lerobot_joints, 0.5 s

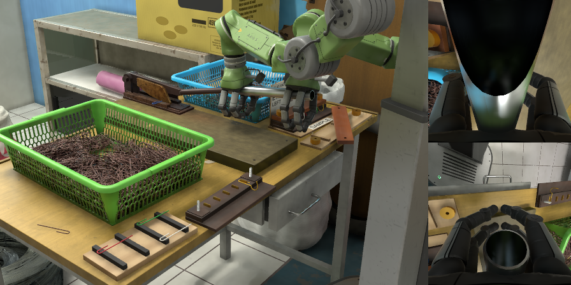R joints -58 -28 51 85 158 123 91, 190 147 90, -22 30 -93, -30 88 36, 3, tips 19 -10 147, 18 10 147, -18 10 146, -18 -9 146. L joints 3 -39 73 64 50 -127 -26, 386 191 58, -6 -8 -100, -35 93 -5, 6, tips 18 11 131, 18 -11 130, -18 -11 131, -18 11 131. Torso joints 733. Base. Camera -819 983 621, 79 -46 -41, -51 -86 -1
{"right_j1.pos": -58.4, "right_j2.pos": -28.3, "right_j3.pos": 51.3, "right_j4.pos": 85.1, "right_j5.pos": 157.9, "right_j6.pos": 122.9, "right_j7.pos": 90.9, "right_grip.pos": 3, "right_thumb_x.pos": 18.5, "right_thumb_y.pos": -9.7, "right_thumb_z.pos": 146.7, "right_index_x.pos": 18.4, "right_index_y.pos": 9.6, "right_index_z.pos": 146.7, "right_middle_x.pos": -18.4, "right_middle_y.pos": 9.9, "right_middle_z.pos": 146.4, "right_ring_x.pos": -18.4, "right_ring_y.pos": -9.5, "right_ring_z.pos": 146.5, "left_j1.pos": 2.9, "left_j2.pos": -38.9, "left_j3.pos": 72.6, "left_j4.pos": 64.4, "left_j5.pos": 49.8, "left_j6.pos": -127.3, "left_j7.pos": -26.3, "left_grip.pos": 5, "left_thumb_x.pos": 18.4, "left_thumb_y.pos": 11.2, "left_thumb_z.pos": 130.5, "left_index_x.pos": 18.4, "left_index_y.pos": -10.9, "left_index_z.pos": 130.5, "left_middle_x.pos": -18.4, "left_middle_y.pos": -11.1, "left_middle_z.pos": 130.9, "left_ring_x.pos": -18.4, "left_ring_y.pos": 11.0, "left_ring_z.pos": 130.9, "t1.pos": 733.4, "forward.pos": 0.0, "left.pos": 0.0, "turn_left.pos": 0.0}

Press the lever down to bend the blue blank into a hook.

{"right_j1.pos": -59.3, "right_j2.pos": -29.4, "right_j3.pos": 52.6, "right_j4.pos": 86.0, "right_j5.pos": 155.6, "right_j6.pos": 124.8, "right_j7.pos": 91.0, "right_grip.pos": 0, "right_thumb_x.pos": 18.5, "right_thumb_y.pos": -1.6, "right_thumb_z.pos": 145.0, "right_index_x.pos": 18.4, "right_index_y.pos": -0.8, "right_index_z.pos": 144.6, "right_middle_x.pos": -18.4, "right_middle_y.pos": 0.1, "right_middle_z.pos": 144.1, "right_ring_x.pos": -18.4, "right_ring_y.pos": 0.3, "right_ring_z.pos": 144.2, "left_j1.pos": 2.1, "left_j2.pos": -39.9, "left_j3.pos": 76.7, "left_j4.pos": 62.0, "left_j5.pos": 52.5, "left_j6.pos": -132.2, "left_j7.pos": -22.2, "left_grip.pos": 31, "left_thumb_x.pos": 18.4, "left_thumb_y.pos": 28.2, "left_thumb_z.pos": 131.6, "left_index_x.pos": 18.4, "left_index_y.pos": -27.9, "left_index_z.pos": 130.5, "left_middle_x.pos": -18.4, "left_middle_y.pos": -27.9, "left_middle_z.pos": 130.9, "left_ring_x.pos": -18.4, "left_ring_y.pos": 28.0, "left_ring_z.pos": 130.9, "t1.pos": 731.6, "forward.pos": 0.2, "left.pos": 0.1, "turn_left.pos": 0.0}
